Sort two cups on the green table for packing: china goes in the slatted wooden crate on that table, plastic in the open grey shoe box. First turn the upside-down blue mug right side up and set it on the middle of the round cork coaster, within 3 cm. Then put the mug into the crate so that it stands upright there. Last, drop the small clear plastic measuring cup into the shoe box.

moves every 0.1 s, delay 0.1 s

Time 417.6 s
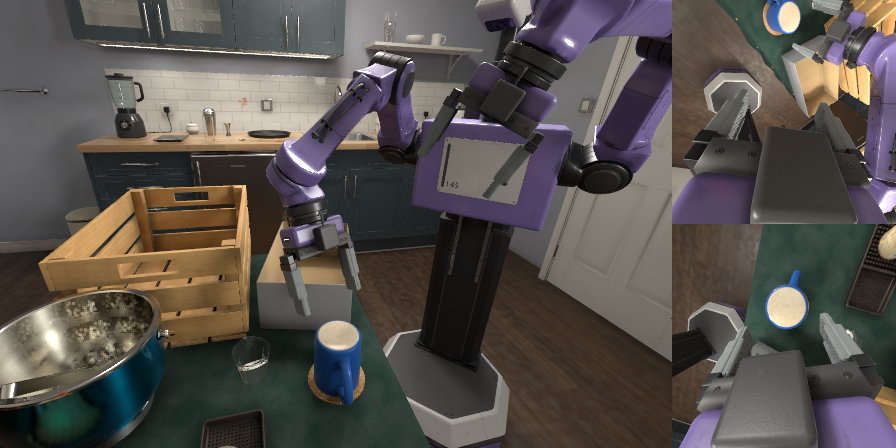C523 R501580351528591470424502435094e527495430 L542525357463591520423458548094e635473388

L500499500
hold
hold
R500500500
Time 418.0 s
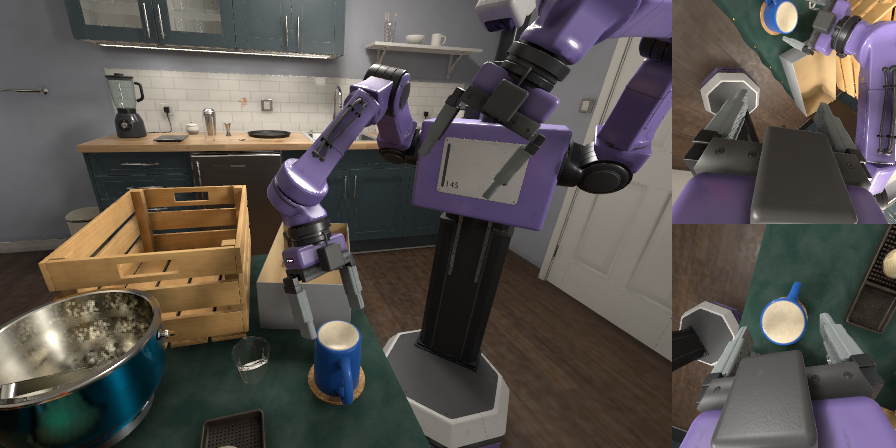C523 R502584348529591469427500432094e526497429 L542524357462590520424457548094e635473388

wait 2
R501502500
R502506499
R504513498
R505519496
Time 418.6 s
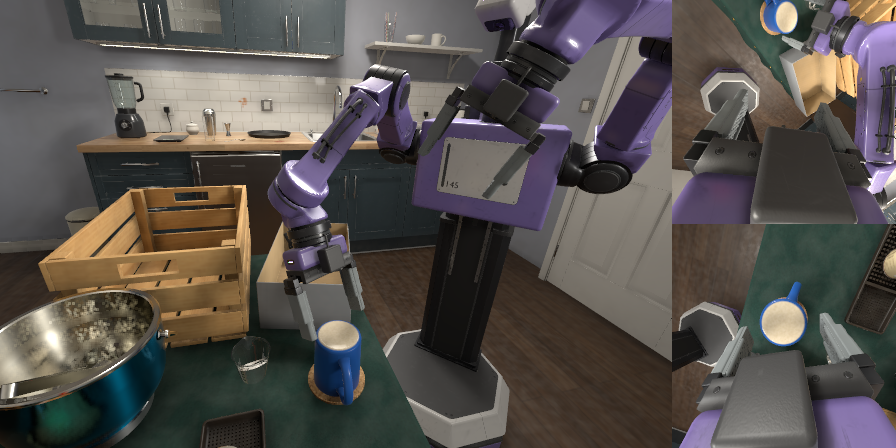C523 R502585348529591469427500432094e526498429 L542524357462590520424457548094e635473388

R506526495
R507530494
R507531494
R506527494
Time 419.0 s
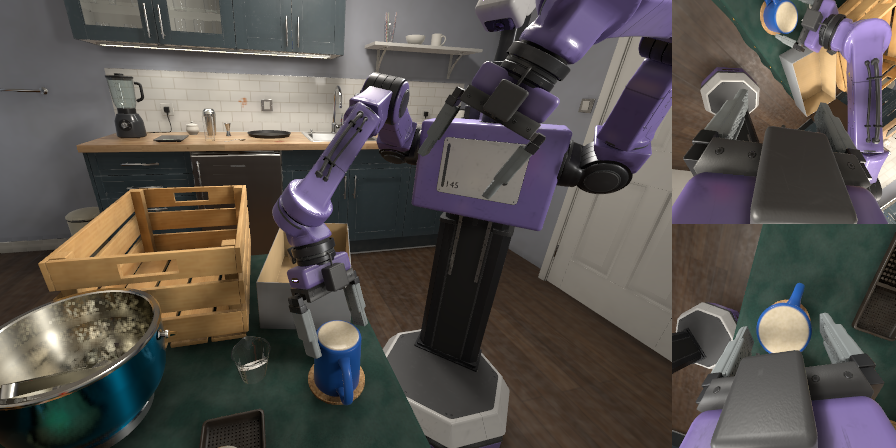C523 R504594346529591469427500432094e526503426 L542524357462590520424457548094e635473388

R504521495
R503515497
hold
R501503499
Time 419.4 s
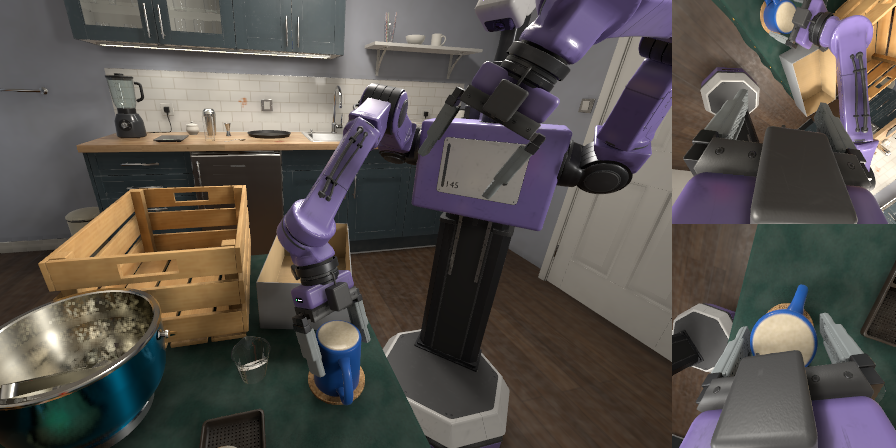C523 R505600345529591469427500432094e525507425 L542524357462590520424457548094e635473388

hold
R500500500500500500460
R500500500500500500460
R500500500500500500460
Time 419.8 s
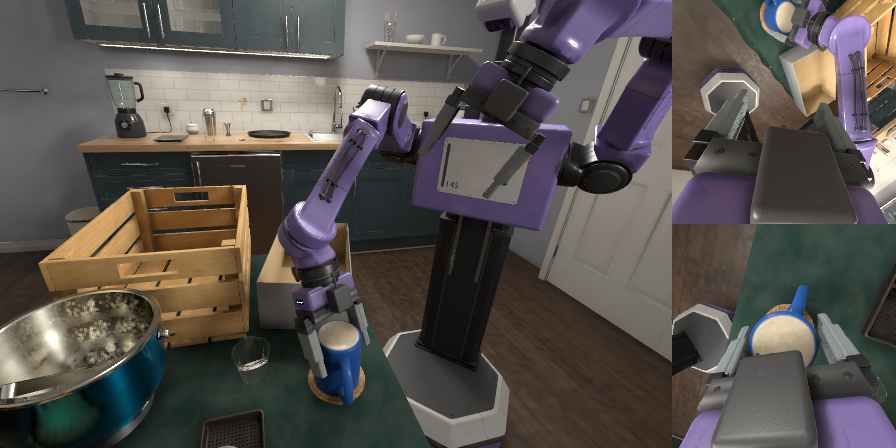C523 R505600345529591469427500432078e525507424 L542524357462590520424457548094e635473388

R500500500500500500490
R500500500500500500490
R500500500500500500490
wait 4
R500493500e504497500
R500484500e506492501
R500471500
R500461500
